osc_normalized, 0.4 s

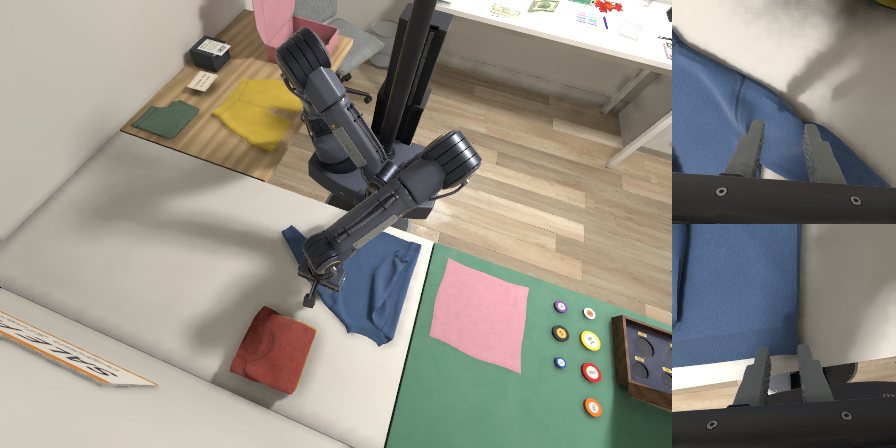R 290 55 52, 0 0 -100, -5 -100 0, 24. L 530 2 53, 0 0 -100, 0 -100 0, 35. Base. Camera 770 96 864, -47 -14 -87, -39 92 6

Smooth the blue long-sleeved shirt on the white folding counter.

[-0.012, 0.001, -0.159, -0.002, 0.003, -0.027, 0.56, -0.004, 0.017, -0.167, 0.000, 0.000, 0.000, 0.36, 0.000, 0.000, 0.000]
